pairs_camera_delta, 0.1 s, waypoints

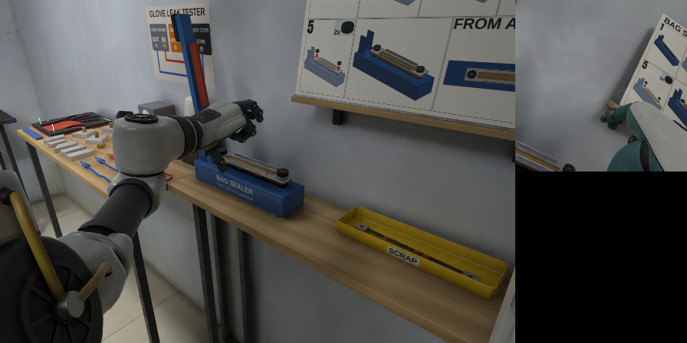R -36 -58 662, 41 39 83, 53 -84 13, 96, tips 15 -12 123, 24 106 124, 6 106 125, -10 41 66, -21 39 60. Base. Camera 424, -3 -91 -41

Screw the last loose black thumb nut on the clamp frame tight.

done
